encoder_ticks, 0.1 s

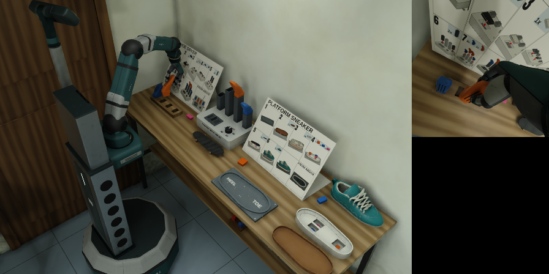R joints -23 29 87 63 38, 523 233 148, -58 16 -80, 77 -20 -60, 22, tips 15 27 124, 21 64 126, 4 64 125. Torso joints 529. Base. Camera -479 -1397 1370, 46 60 -66, 78 -62 -2
1786,2383,3041,2765,2479,22,15,27,124,21,64,126,4,64,125,529,0,0,2048

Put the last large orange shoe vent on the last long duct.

1840,2360,3029,2802,2677,8,16,44,120,20,51,122,4,60,124,529,0,0,2048
